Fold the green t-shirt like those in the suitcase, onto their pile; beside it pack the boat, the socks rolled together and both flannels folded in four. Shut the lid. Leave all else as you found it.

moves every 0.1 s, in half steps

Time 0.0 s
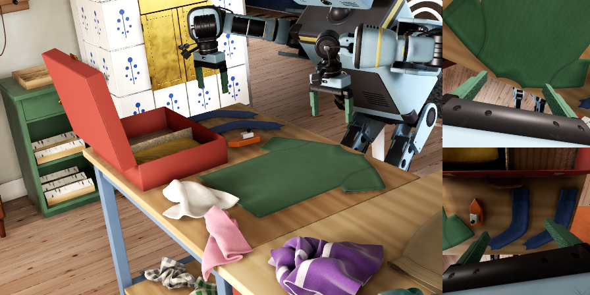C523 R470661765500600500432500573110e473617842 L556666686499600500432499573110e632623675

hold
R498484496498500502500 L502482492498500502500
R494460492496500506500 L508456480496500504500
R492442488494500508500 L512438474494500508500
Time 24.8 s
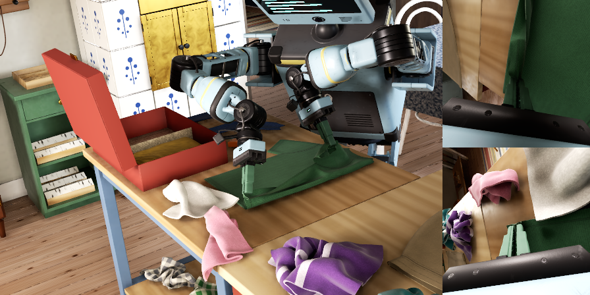C523 R491690623488576436458555573005e453631719 L552683673528583452458555572003e593609651

R498508504490498494500 L486524522490500494500
R498510502490500494500 L488524520492502494500
R498510502492500496500 L490522518492502496500
R500512502492500496500e494508506 L490522516492500496500
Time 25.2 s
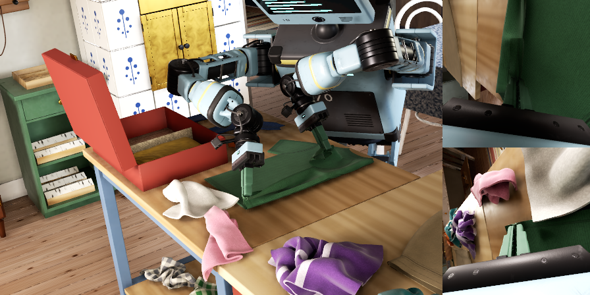C523 R490692624491572431460561569005e450634721 L550688677530579447461561569003e583612655

R500512502492500496500 L490522516492500496500
R498510500494500496500 L492522514494500496500
R498510500494500496500 L494520510494500498500e476522510
R500510500494500498500 L494518508494500498500e480532504
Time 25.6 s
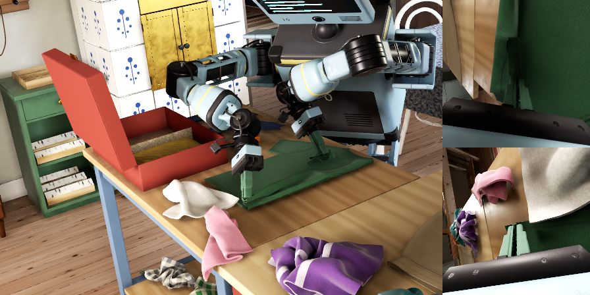C523 R490695624493569428462565566005e449636723 L548693679532576443462565565003e576616658

R500512500496500498500 L496518508496500498500e484532502
R500506500498500498500 L498512506498500498500e490520502
Le498510498
hold
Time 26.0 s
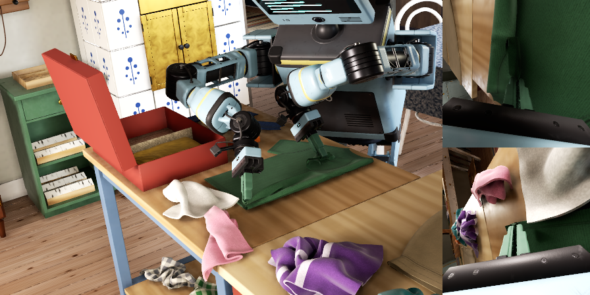C523 R490695624494568427463567565005e448638724 L548695680533574442463567565003e574621659

L500500500
hold
hold
hold
R502498498500500500507 L502496498500500500510
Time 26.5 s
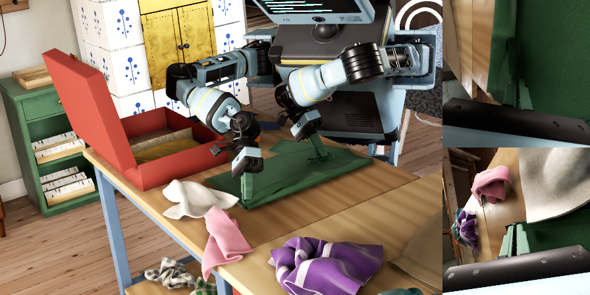C523 R490696624494568427463567565005e448638723 L548695680533575442463567565003e574621658

R502494494500500500518 L502492496500500500519
R504492494 L502492494e502486504
R504492494500500500511 L504492494500500500513e502480506
R504492494 L504492494e506474504
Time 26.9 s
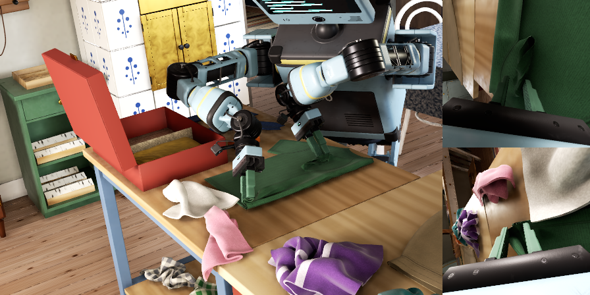C523 R491695623494568427463567565029e449637723 L548693679533574442463567564029e575618659

R502494496500500500512 L504492494500500500511e504476506
R502492496 L504492494e504482504
R502494496 L502492496
R502496496 L502496496
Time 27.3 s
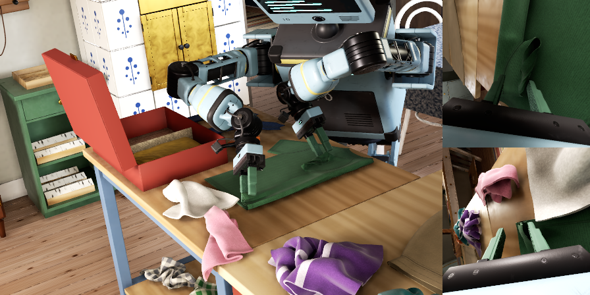C523 R492693622494568427463567565045e450636722 L549692678533574442463567564044e576614659

hold
L500500500
hold
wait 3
R496500508 L502502498512500506500
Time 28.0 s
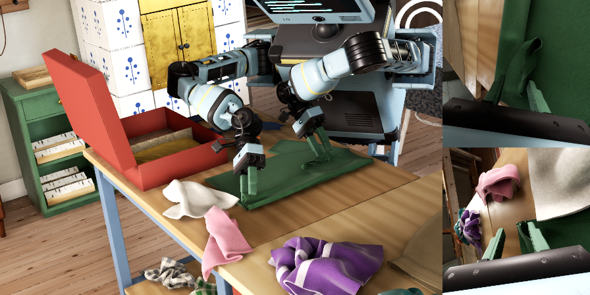C523 R492692621494568427463567565045e450636722 L549691678533574442463567564044e577614659

R490498516 L502506496524500514500
R488498520 L504508494530500518500
R490498520 L504508496530500518500
R490498520 L502506496528500516500
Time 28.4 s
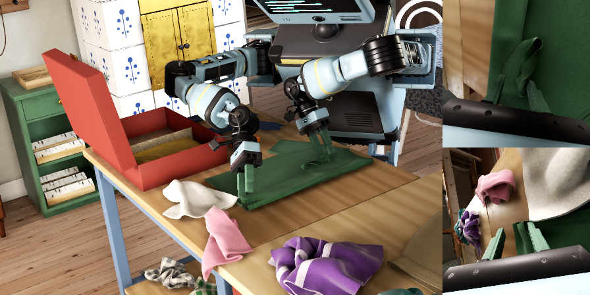C523 R489692625494567426463567565045e447636725 L550693677524588458456548576044e589616650

R490496518 L500506498528500516500
R490494518504500502500 L502506500528500516500
R490494516510500506500 L500506500524500516500
R490494516512500508500 L500508502522500514500
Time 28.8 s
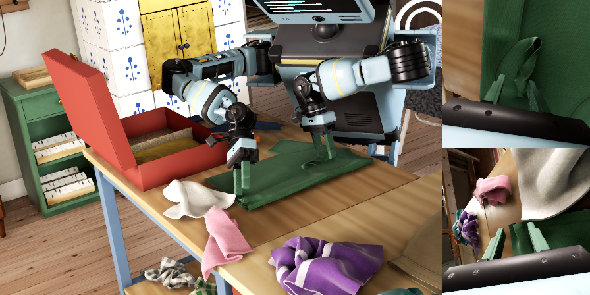C523 R487691629493569428462565566045e445634728 L550694677514596475452529583044e601620643

R492492516512500506500e506472496 L498506504524500512500
R492494516514500506500 L498506504524500512500
R492492514514500508500 L498506504522500514500
R490492514512500508500 L496504506522500514500e542522488
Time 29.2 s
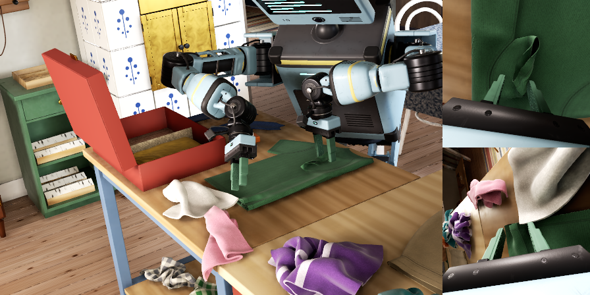C523 R485689633488576436458555572045e446629728 L549695678503600494451507587044e611626639

R490492516512500506500 L494504510522500512500
R488490520516500508500 L490504516514500508500
R488490522518500510500 L486502522
R488490524518500510500 L484500528
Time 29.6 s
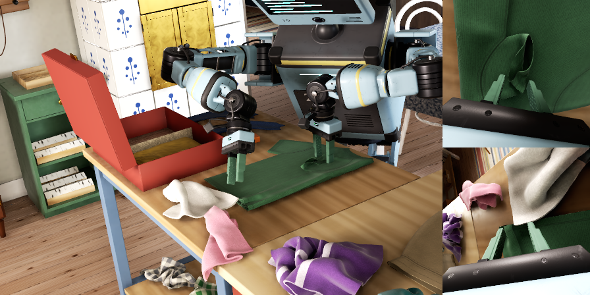C523 R483687637484581444455544578045e447625728 L547696681497600505451495587044e614629638

R486490524518502510500 L482500530
R486488524518502510500 L482502530
R488488526518500510500 L482502530
R486490528518500510500e508476500 L482498532e466492512
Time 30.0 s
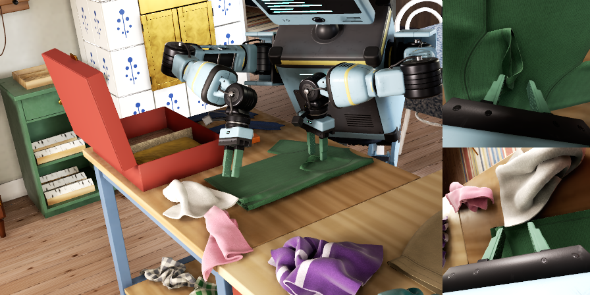C523 R480685641478586454453532582045e448621728 L544696687498600504451495587044e607629640

R484492530518500510497 L480492534
R480496534518500510500 L482486534502500496500
R478502540518500510500 L484482534502500490497
R476506544516500510500 L482476534502500486500
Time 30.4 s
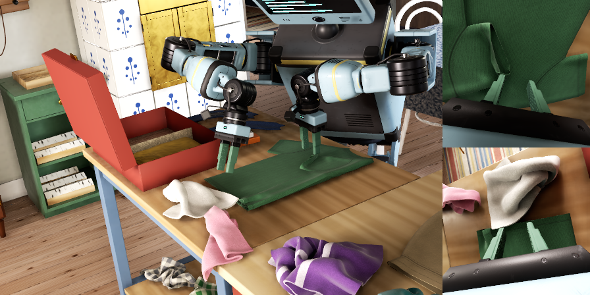C523 R476684650471590467451515586042e448618729 L540693695501600505450496587044e598627643

R476506542514500510500 L482474534502500488500
R484504526510500506500 L490482522502500492500e472514510
R496502508 Le490542498
Le498554494
